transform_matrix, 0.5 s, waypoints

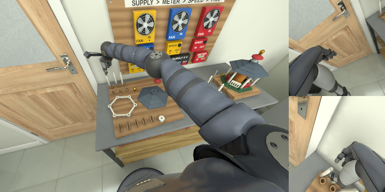R 782 -35 152, -1 13 -99, 100 7 0, 15, tips 15 26 124, 15 68 125, 6 43 74, -10 40 66, -21 39 60. L 421 340 312, 0 0 -100, -100 0 0, 96, tips 15 12 123, 21 -106 124, 4 -106 125, -13 -107 122, -28 -104 102. Base. Camera 121 -31 599, 59 -27 -76, -41 -91 0
right matrix: -0.071 0.997 -0.009 0.782 0.988 0.071 0.135 -0.035 0.135 0.000 -0.991 0.152; gripper: 0.015; thumb: 0.015 0.026 0.124; index: 0.015 0.068 0.125; middle: 0.006 0.043 0.074; ring: -0.010 0.040 0.066; little: -0.021 0.039 0.060
left matrix: 0.000 -1.000 -0.001 0.421 -1.000 0.000 -0.001 0.340 0.001 0.001 -1.000 0.312; gripper: 0.096; thumb: 0.015 0.012 0.123; index: 0.021 -0.106 0.124; middle: 0.004 -0.106 0.125; ring: -0.013 -0.107 0.122; little: -0.028 -0.104 0.102
base: 0.000 0.000 0.000

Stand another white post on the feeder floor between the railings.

right matrix: -0.071 0.997 -0.007 0.782 0.987 0.071 0.142 -0.036 0.142 0.003 -0.990 0.124; gripper: 0.013; thumb: 0.015 0.028 0.124; index: 0.015 0.065 0.125; middle: 0.006 0.044 0.073; ring: -0.010 0.041 0.066; little: -0.021 0.039 0.059
left matrix: 0.000 -1.000 0.001 0.421 -1.000 0.000 0.000 0.340 0.000 -0.001 -1.000 0.312
